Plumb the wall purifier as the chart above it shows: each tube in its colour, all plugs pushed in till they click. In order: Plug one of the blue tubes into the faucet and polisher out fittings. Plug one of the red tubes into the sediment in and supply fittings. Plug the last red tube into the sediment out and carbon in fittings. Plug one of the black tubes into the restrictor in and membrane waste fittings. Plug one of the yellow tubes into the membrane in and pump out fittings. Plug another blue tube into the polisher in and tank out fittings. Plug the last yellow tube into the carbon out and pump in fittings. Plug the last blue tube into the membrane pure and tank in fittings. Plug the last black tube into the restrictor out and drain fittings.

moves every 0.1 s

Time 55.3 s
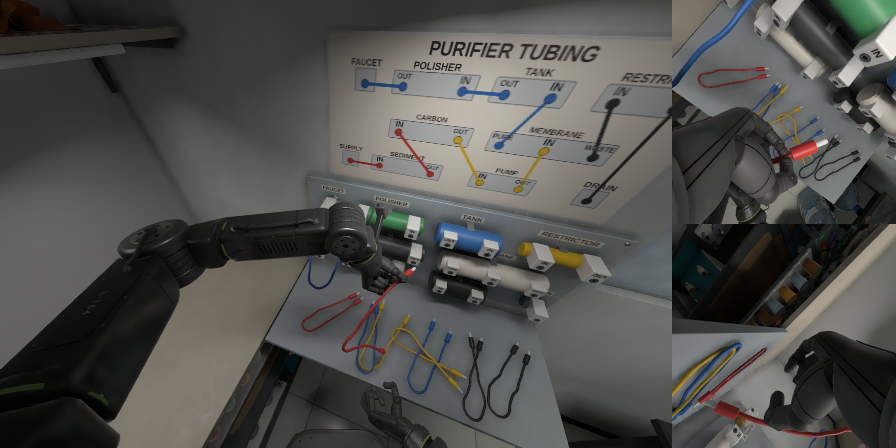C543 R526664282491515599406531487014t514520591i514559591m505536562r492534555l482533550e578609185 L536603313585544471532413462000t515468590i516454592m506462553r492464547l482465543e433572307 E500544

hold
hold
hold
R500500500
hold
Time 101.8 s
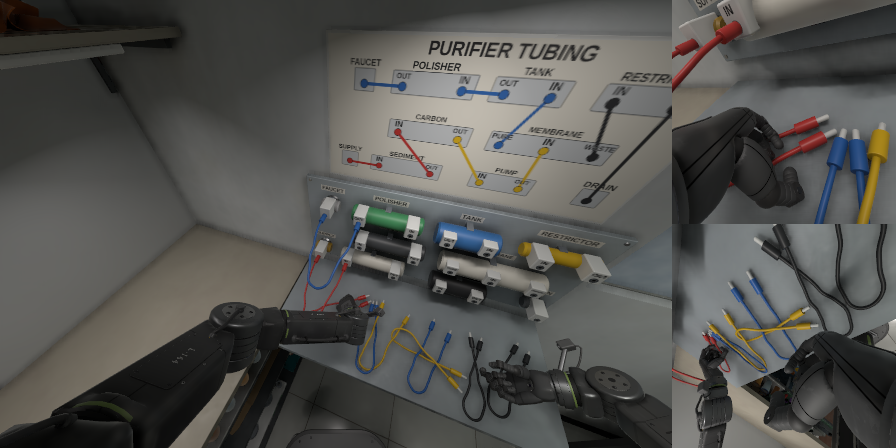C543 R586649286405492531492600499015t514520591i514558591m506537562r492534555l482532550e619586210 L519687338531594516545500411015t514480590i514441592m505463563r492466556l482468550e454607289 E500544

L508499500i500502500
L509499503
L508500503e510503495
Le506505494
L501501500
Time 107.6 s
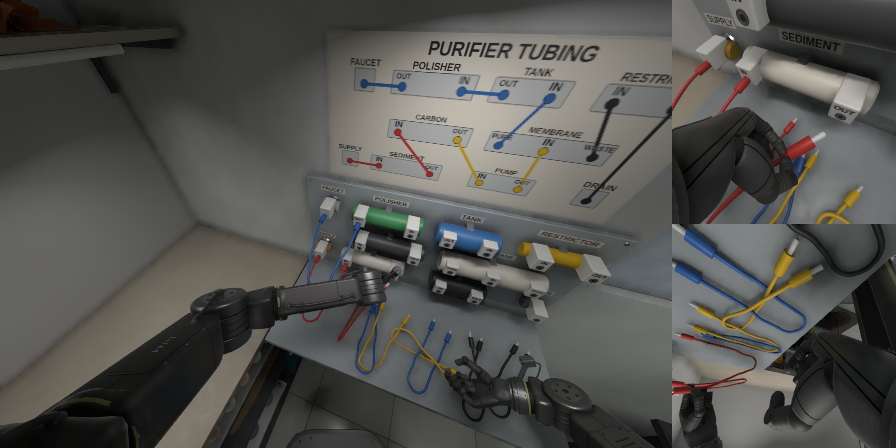C543 R567655289421482559460588474015t514520591i514558591m506537562r492534555l482532550e615593209 L533653333556583495551461424000t515468590i516454592m506463558r492466552l483467547e449602294 E500544

R450513503475519521500 L508436485475487479500r500500498l500500498e482461527
R450513503475519521500 L504437486474486478500m500500497r500500498l500500498e478459525
R449512503475519521500 L500437488474486478500r500500498e474458521
R449512503475519520500 L495439490474486478500m500500498r500500498l500499498e471459517
R450512504475519520500 L491440492475486478500m500500498r500499498e468470509
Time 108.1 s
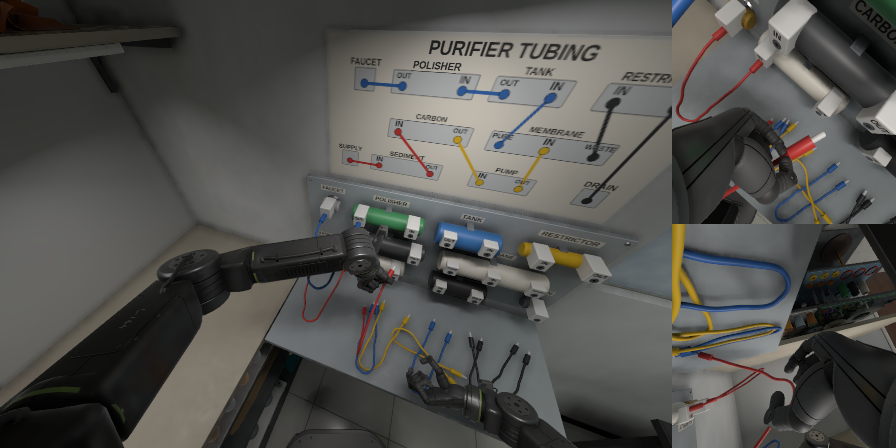C543 R548660291446487583428559463015t514520591i514558591m506537562r492534555l482532550e607603207 L535627328580558484546424454000t515467590i516454592m506463555r492467549l482467544e440586303 E500544

R450512504476518520500 L487441495475486477500e467483501
R451511504476518520500 L484443498475486477500m500499498l500499499e467494495
R456509503479516518500 L483450500478488479500r500499499
R464507503482513515500 L484459501482490483500
R477504501488508510500 L488473501488494489500l500499500
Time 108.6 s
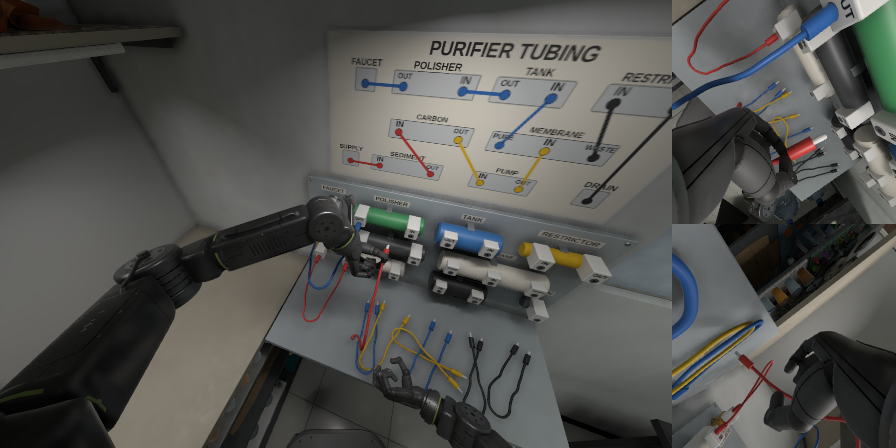C543 R531665294468504595409527469015t514520591i514558591m506537562r492534555l482532550e596612206 L530605328595529486527405487000t515467590i516454592m506462552r492465548l482466543e428582302 E500544

R488502500494504505500 L493485500494497494500r499499499
hold
L500498499
Lr500499500
hold
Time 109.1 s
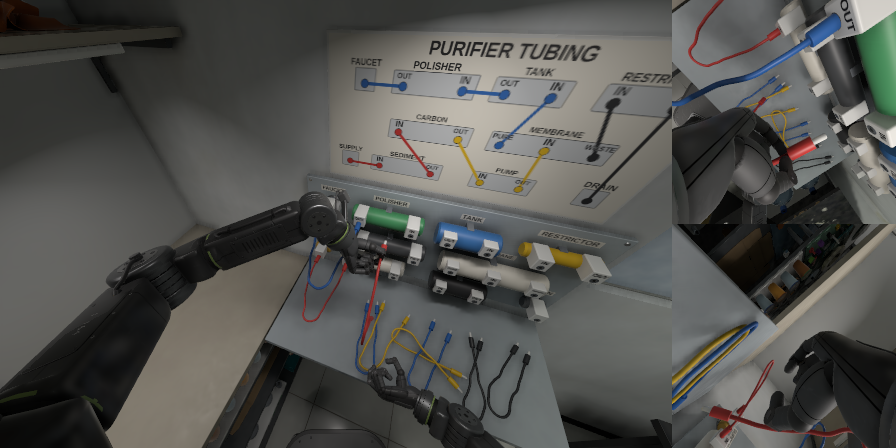C543 R530665294470506595408523470015t514520591i514558591m506537562r492534555l482532550e594613206 L529603328596525487524403491000t515467590i516454592m506462552r491464547l482465543e425582301 E500544

hold
hold
hold
hold
hold
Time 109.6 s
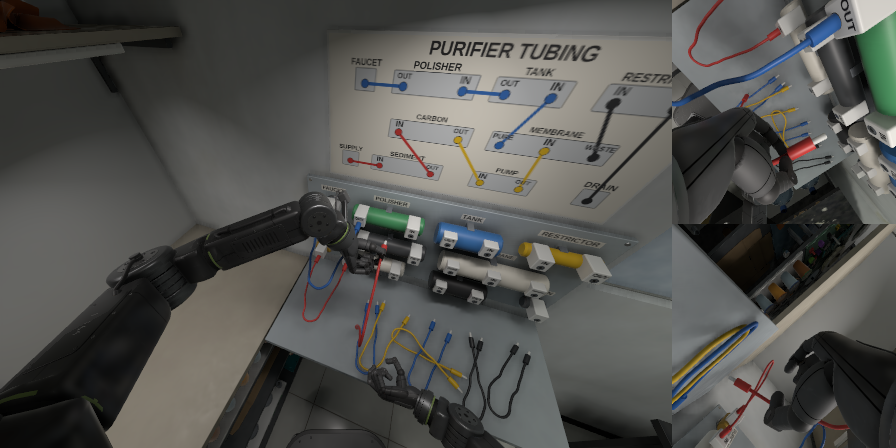C543 R530665294470506595408523470015t514520591i514558591m506537562r492534555l482532550e594613206 L529603328596525487524403491000t515467590i516454592m506462552r491464547l482465543e425582301 E500544

hold
hold
hold
hold
hold
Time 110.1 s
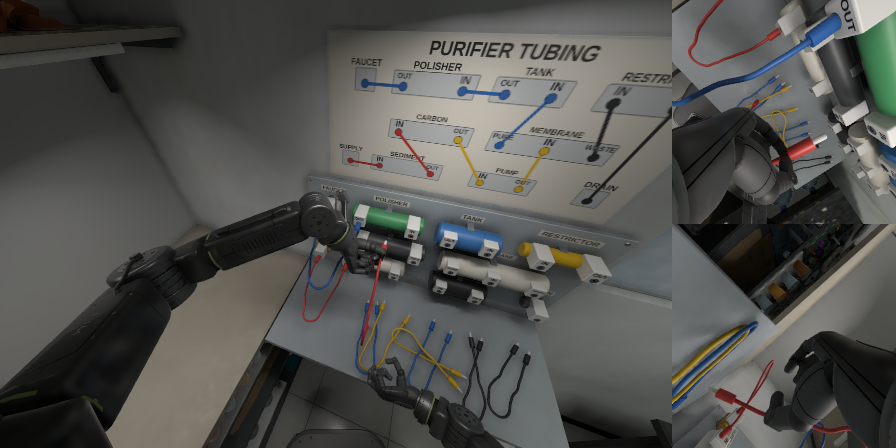C543 R530665294470506595408523470015t514520591i514558591m506537562r492534555l482532550e594613206 L529603328596525487524403491000t515467590i516454592m506462552r491464547l482465543e425582301 E500544

hold
hold
hold
hold
hold
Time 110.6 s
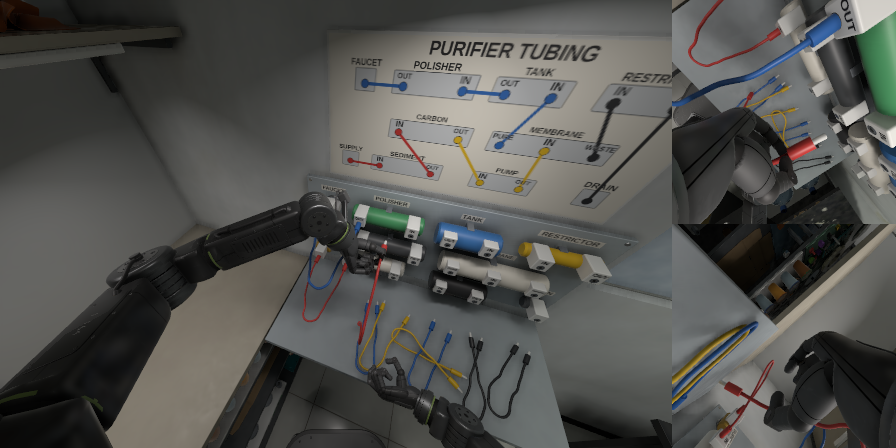C543 R530665294470506595408523470015t514520591i514558591m506537562r492534555l482532550e594613206 L529603328596525487524403491000t515467590i516454592m506462552r491464547l482465543e425582301 E500544

hold
hold
hold
hold
hold
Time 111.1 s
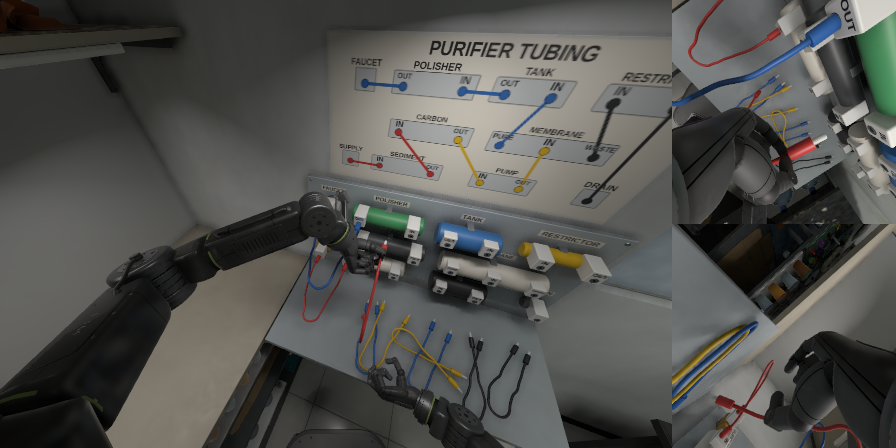C543 R530665294470506595408523470015t514520591i514558591m506537562r492534555l482532550e594613206 L529603328596525487524403491000t515467590i516454592m506462552r491464547l482465543e425582301 E500544

hold
hold
hold
hold
hold
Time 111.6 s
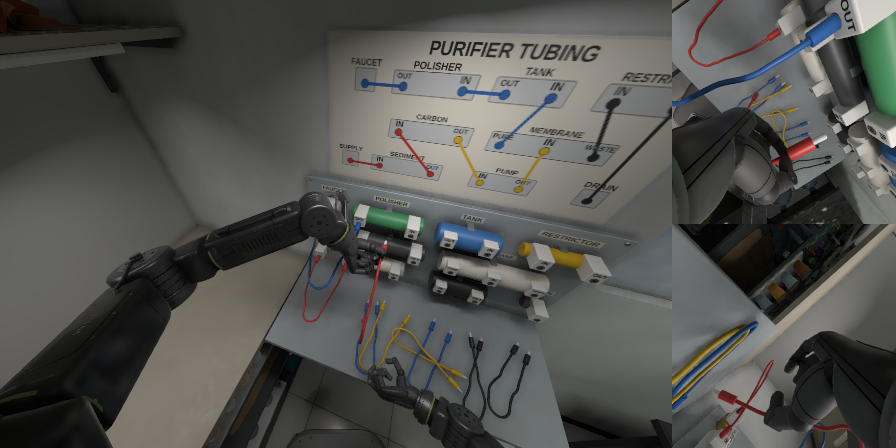C543 R530665294470506595408523470015t514520591i514558591m506537562r492534555l482532550e594613206 L529603328596525487524403491000t515467590i516454592m506462552r491464547l482465543e425582301 E500544

hold
hold
hold
hold
hold
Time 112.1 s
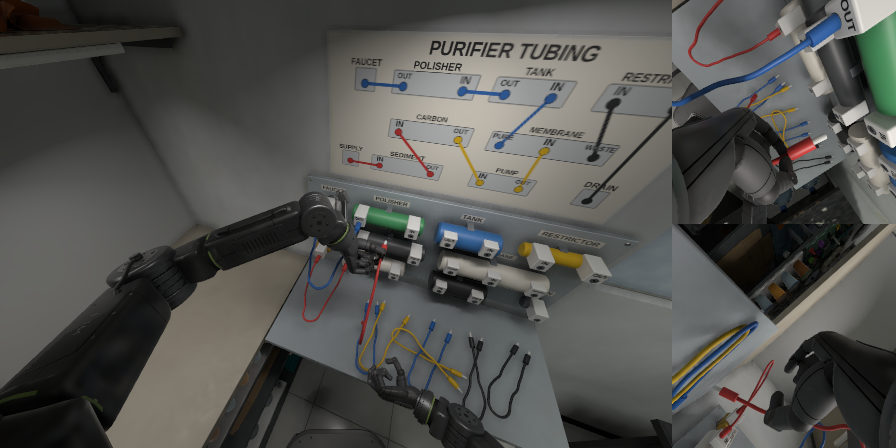C543 R530665294470506595408523470015t514520591i514558591m506537562r492534555l482532550e594613206 L529603328596525487524403491000t515467590i516454592m506462552r491464547l482465543e425582301 E500544

hold
hold
hold
hold
hold
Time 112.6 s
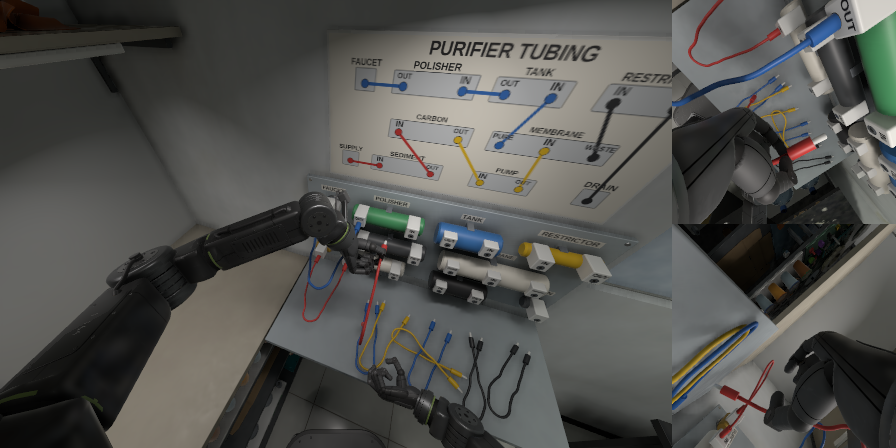C543 R530665294470506595408523470015t514520591i514558591m506537562r492534555l482532550e594613206 L529603328596525487524403491000t515467590i516454592m506462552r491464547l482465543e425582301 E500544

hold
hold
hold
hold
R495500511499496498500
R491499524499491495500
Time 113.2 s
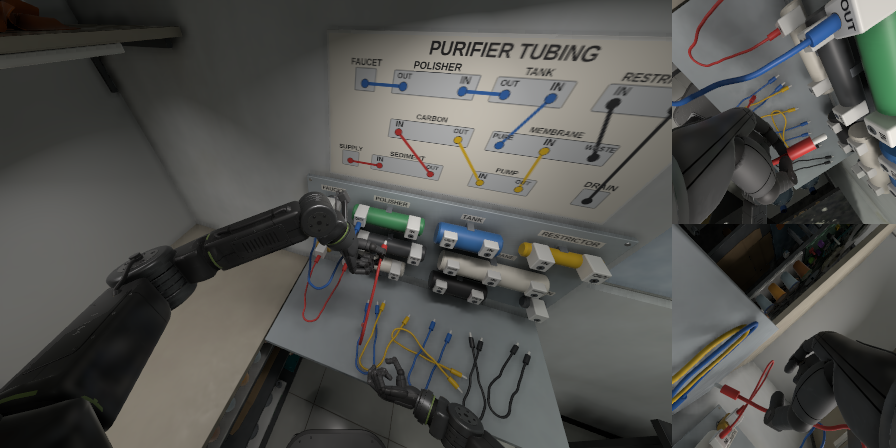C543 R529665295469506595408524469015t514520591i514558591m506537562r492534555l482532550e595614207 L529603328596525487524403491000t515467590i516454592m506462552r491464547l482465543e426582302 E500544

R488498538498486493500
R488497545497483492500
R490497543497484492500
R493498537497487493500
R494503528498491495500
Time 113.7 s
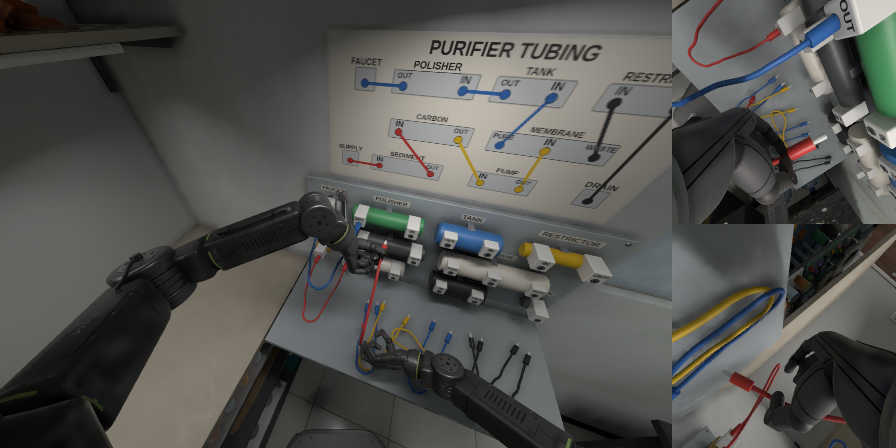C543 R524665310452513587419531451015t514520591i514558591m506537562r492534555l482532550e603613233 L529603328596525487524403491000t515467590i516454592m506462552r491464547l482465543e425582301 E500544

R494508522
R493509517
R492507515
R492504513
R492501511
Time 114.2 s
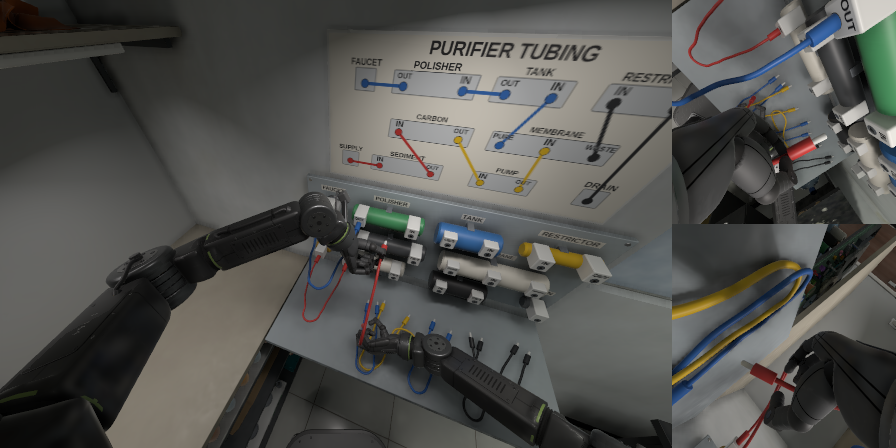C543 R521668318449515584422532447015t514520591i514558591m506537562r492534555l482532550e600615242 L529603328596525487524403491000t515467590i516454592m506462552r491464547l482465543e425582301 E500544

hold
hold
R499500500
hold
hold
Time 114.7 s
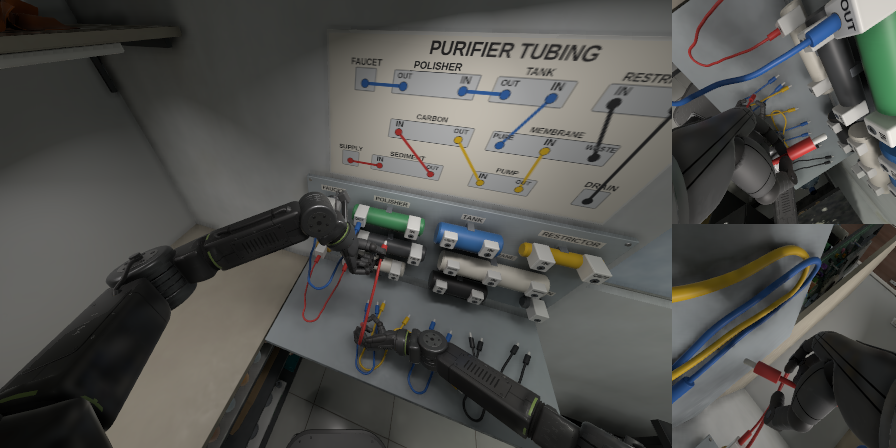C543 R520668320449515584422532447015t514520591i514558591m506537562r492534555l482532550e599616244 L529603328596525487524403491000t515467590i516454592m506462552r491464547l482465543e425582301 E500544

hold
hold
R499498499t500505500i500495500
hold
Ri500495500
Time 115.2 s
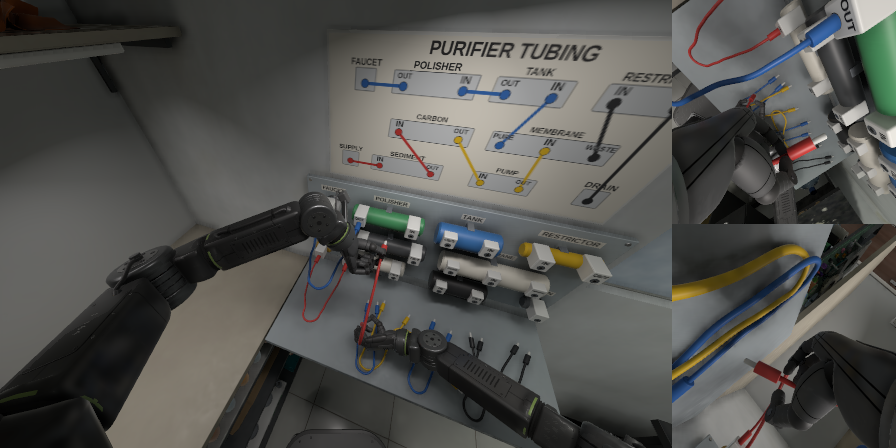C543 R520668320449515585422532447010t514523591i514555591m506537562r492534555l482532550e599615244 L529603328596525487524403491000t515467590i516454592m506462552r491464547l482465543e425582301 E500544

Ri501495500
Rt500501500i500495500
Rt500502500i500495500
Rt500503500i500495500
Rt501503500i501495500
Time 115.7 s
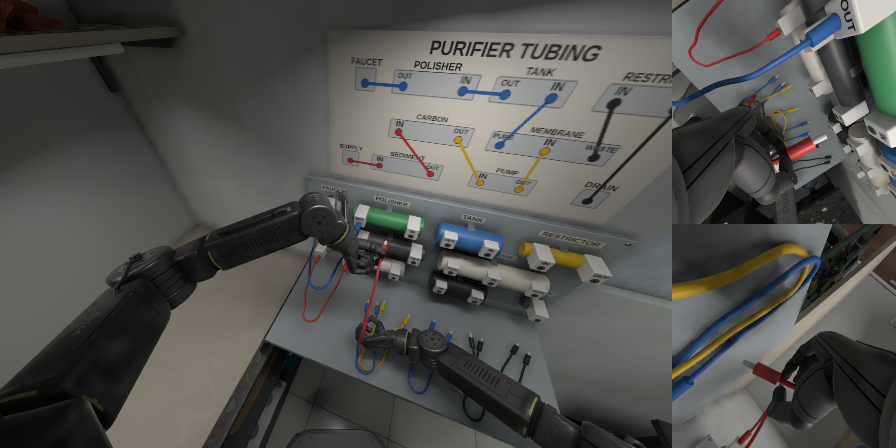C543 R520668320449515584422532447003t514527591i515548592m506537562r492534555l482532550e599615244 L529603328596525487524403491000t515467590i516454592m506462552r491464547l482465543e425582301 E500544

Rt501503500i501495500
R500499499502500499500t500504500i501495500 L498500497500499499500
R503497501508499495500t500505500i501495499 L493505484501498494500
R506495504516497491500i501495498 L486511468503496487500
R510493506524495486500t501506497i501494496 L478520454504494479500
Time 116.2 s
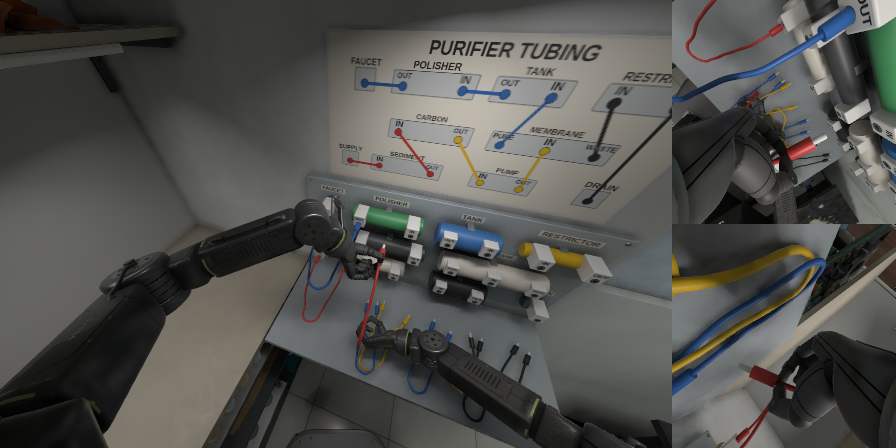C543 R521668320448512585423536448000t515529592i516544593m506537562r492534555l482532550e599615243 L528604326597522488521403491000t515467590i516454592m506462552r491464547l482465543e421586298 E500544

R513491508528493483500t501514491i502487490m500500498r500500498l500501498 L471528448504493474500
R515490508531492481500t502517489i503484487m500500497l501500498 L466538452502493472500e445537432
R517489509531492481500i503484488r500500497l501500498 L464546462500494473500e451527433
R519489510531491480500m500500497l501500498 L466554481496496475500e466519445
R521488512531491480500t502516490r500500498 L469558503493497478500e487522457
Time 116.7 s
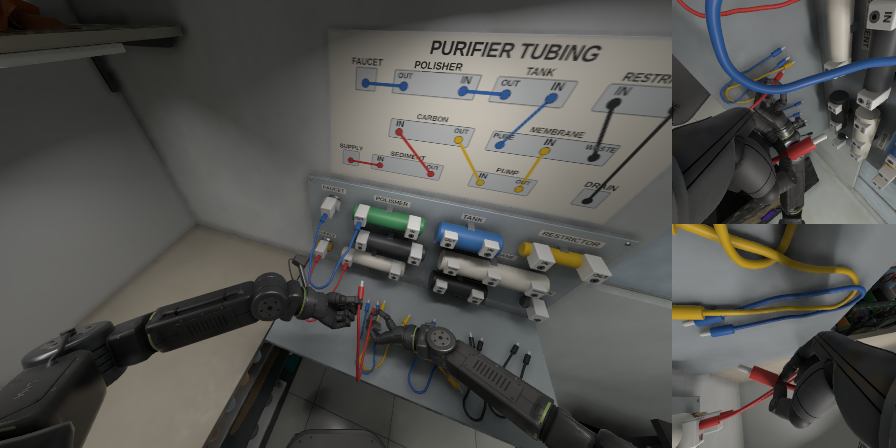C543 R527663325439491579443575465000t515530591i516544592m506537559r492534553l483533548e602614242 L515619308599484498484402489000t515467590i516454592m506462552r491464547l482465543e401599274 E500544

R523487515530491479500m500500497r500500498l500500498 L477552529489499483500
R523487517529491480500r500500498l500500498 L487540548486501488500
R523487519526492481500m500500497r500500498 L500521558484505492500
R522488521522493484500r500500498l500501498 L511505560484507496500
R518490522515495489500m500500498r500500498 L516493555486507499500
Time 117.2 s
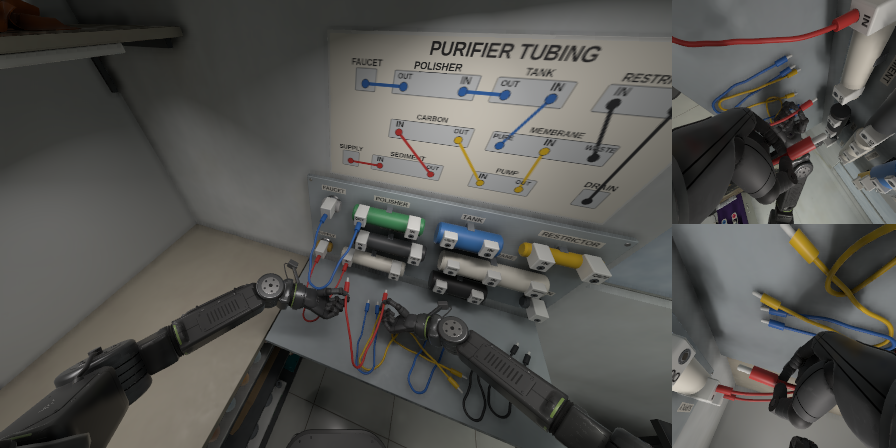C543 R536658331426481564470595494000t515530591i516544592m506537555r492534550l482533545e604612242 L511634325594467500467406509000t515467590i516454592m506462552r491464547l482465543e411608273 E500544

R513494521m500501498r500501498 L516488544488506501500
R507497514l500501499 L511489528
Rr500501499
Rl500501499
Rr500501499
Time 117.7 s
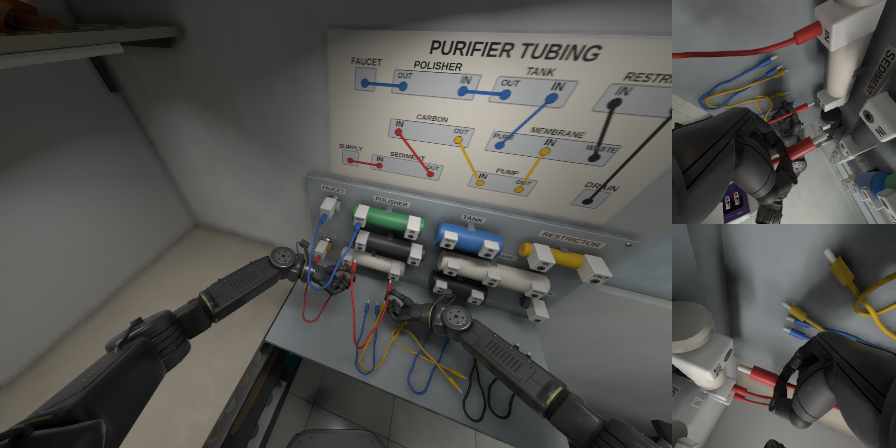C543 R539656337423480561475597500000t515530591i516544592m506538553r492535548l482535543e603612245 L515631337595467498468407520000t515467590i516454592m506462552r491464547l482465543e421606283 E500544

hold
hold
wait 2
L500500499
hold
hold
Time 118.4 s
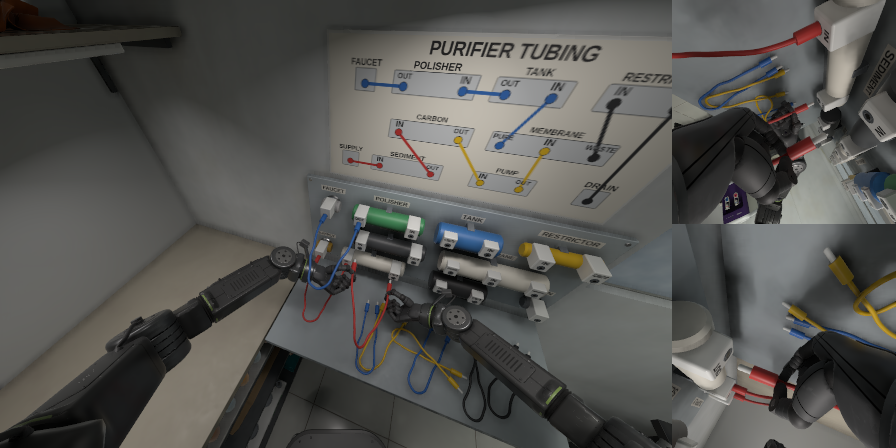C543 R539656337423480561475597500000t515530591i516544592m506538553r492536547l482535543e603612245 L515631337595468498469407520000t515467590i516454592m506462552r491464547l482465543e421606283 E500544

hold
R503500501499501501500
R506501504497502501500
R507501505497502501500
R506501506
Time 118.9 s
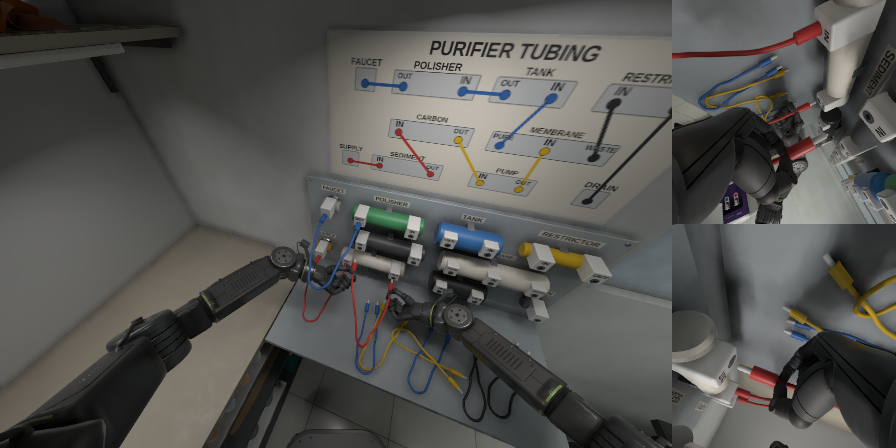C543 R541657338425481563474597498000t515530591i516544592m506538553r492536547l482535543e603612246 L515631337595468498469407520000t515467590i516454592m506462552r491464547l482465543e421606283 E500544

R504500505
R502499505
R501499505
R501499505
R501499503
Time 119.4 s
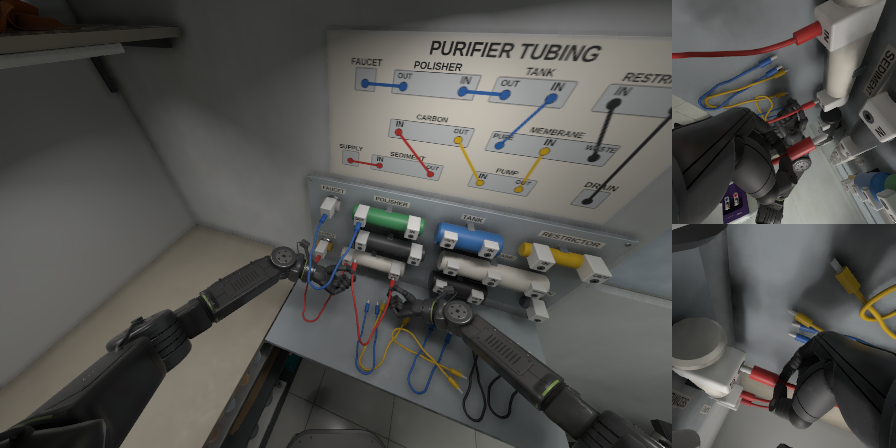C543 R542657340425481563474596497000t515530591i516544592m506538553r492536547l482535543e603612247 L515631337595468498469407520000t515467590i516454592m506462552r491464547l482465543e421606283 E500544

hold
Rt502519488i504482486
Rt503522485i505480483
Rt504524482i506478480
Rt504526479i506476477
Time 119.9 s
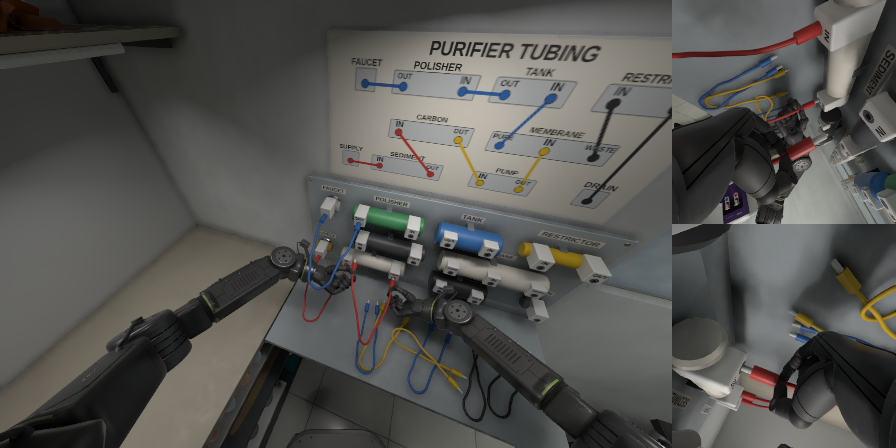C543 R542657341425481563474596497000t515530591i516544592m506538553r492536547l482535543e603612248 L515631337595468498469407520000t515467590i516454592m506462552r491464547l482465543e421606284 E500544

R501499503499502499500t505529475i507474473
R502499506497506496500
R503499509495508492500
R504498511495510490500
R504498511496507494500e513481520
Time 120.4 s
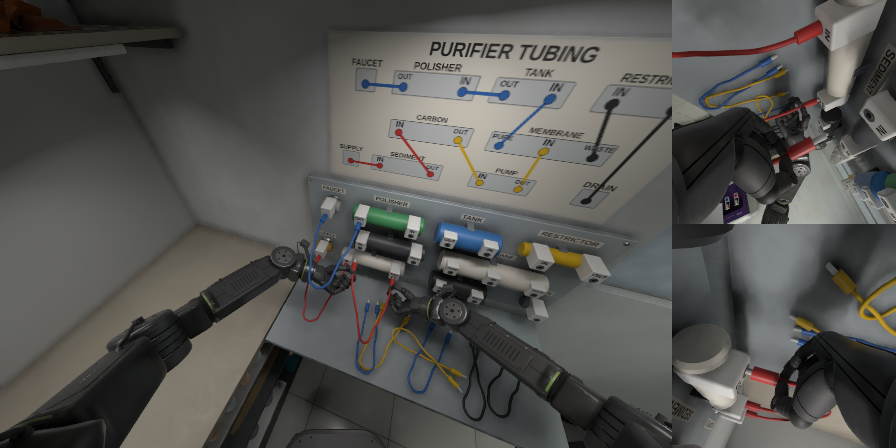C543 R543657343429491570482598494000t514532590i516546591m506538553r492536547l482535543e606608252 L515631338595467498468407520000t515467590i516454592m506462552r491464547l482465543e422606284 E500544

R506497513501503502500t506527476e500498509
R507498514e495504505
R507498513500499499500t506526477
R507499514
R507500514501500502500
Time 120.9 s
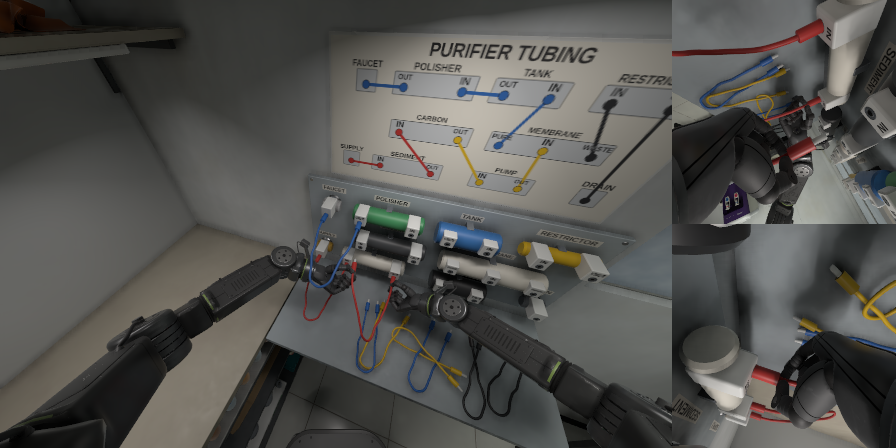C543 R544656346429491570482598494000t514533590i516547591m506538553r492536547l482535543e608605256 L515630338595467498468407520000t515467590i516454592m506462552r491464547l482465543e422606285 E500544

R505502511502500507500
Ri508471475
R505501511502501504500
hold
hold
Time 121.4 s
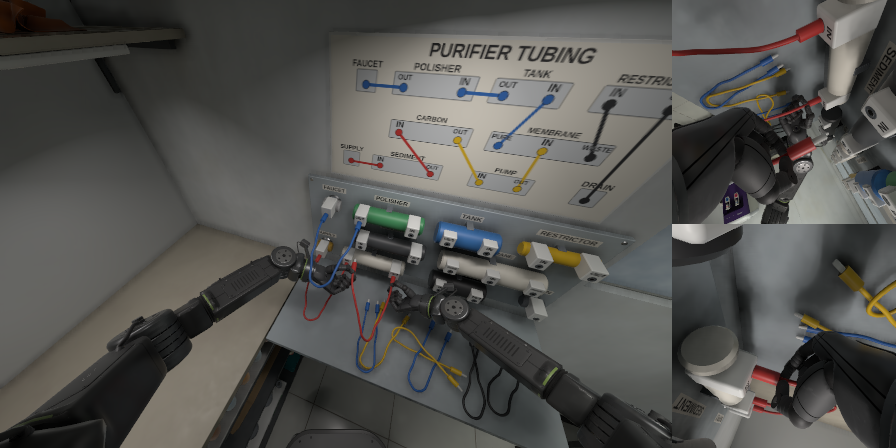C543 R544656346430485570475597496000t514533590i516547591m506538553r492536547l482535543e606609254 L515630338595467498468407520000t515467590i516454592m506462552r491464547l482465543e422606286 E500544

hold
R502500505500500500500t505526479i507472476 L504502511
R501500498t504519487i505479484m500499502r500500501l500500501 L507502518
R507502487t501504497i501496496m499500505r500499503l500499503 L509501523
R514504474t500490501i499510500m500498507r500499505l501497505 L508500521
